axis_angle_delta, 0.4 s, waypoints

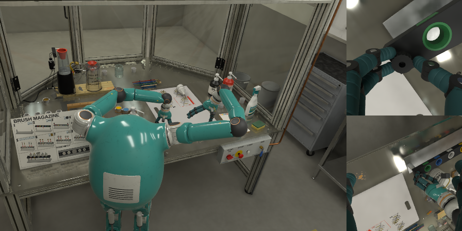R 244 -380 343, 4 41 -91, -20 90 39, 126, tips 0 -75 146, 12 74 147, -12 74 147. L 394 -173 127, 0 0 -100, 13 99 0, 22, tips 0 20 145, 12 -19 146, -12 -19 147. Base. Camera -1133 -165 1334, 81 -3 -58, 4 -99 11

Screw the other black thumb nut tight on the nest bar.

right position: 0.0 0.0 0.0; thumb: 0.0 0.0 0.0; index: 0.0 0.0 0.0; middle: 0.0 0.0 0.0
left position: 0.2 -0.1 0.0; rotation: 0.00 0.00 -1.00 28.9; gripper: 0.1; thumb: 0.0 -2.0 -0.8; index: 0.0 1.5 -0.5; middle: 0.0 1.6 -0.6
base: 0.0 0.0 0.0
